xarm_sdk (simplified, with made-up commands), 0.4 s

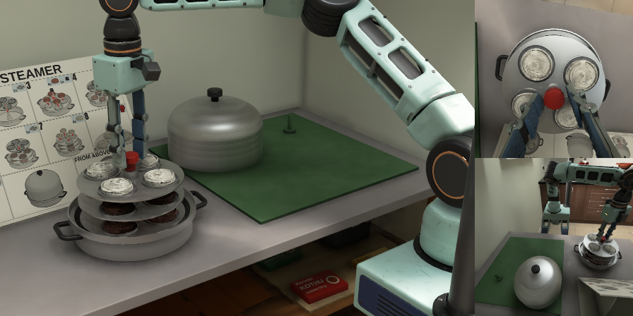R 514 332 169, 0 1 -100, -38 93 1, 44. Base. Camera -507 824 636, 75 -54 -40, -58 -81 0
arm.set_servo_cartesian([513.6, 331.9, 168.9, 179.6, -0.1, -157.7])
arm.set_gripper_position(268)
base.move(0.0, 0.0, 0.0)

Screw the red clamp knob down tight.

arm.set_servo_cartesian([514.1, 331.6, 168.8, 179.6, 0.0, -136.3])
base.move(-0.2, 0.0, 0.0)
